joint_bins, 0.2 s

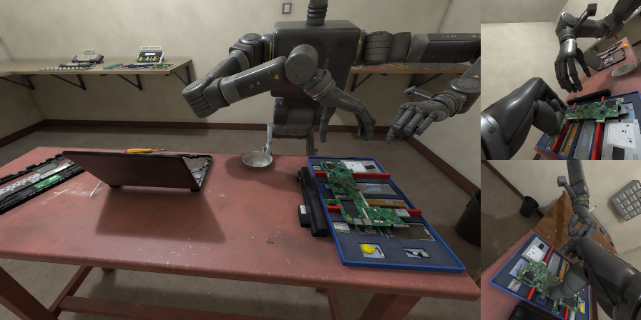R joints 79 26 -63 108 87 -67 -21, 432 50 138, 8 14 -99, -7 99 14, 83, tips 15 -2 124, 20 96 125, 4 96 125, -13 96 121, -28 96 106. L joints 112 78 -120 125 0 11 79, 451 160 138, 32 -53 -79, -41 67 -62, 0, tips 22 -44 80, 18 -45 124, 6 -43 75, -10 -40 67, -22 -38 60. Torso joints 178. Base. Camera 977 -155 399, -83 -11 -54, -12 99 -2

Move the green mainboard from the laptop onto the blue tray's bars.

done
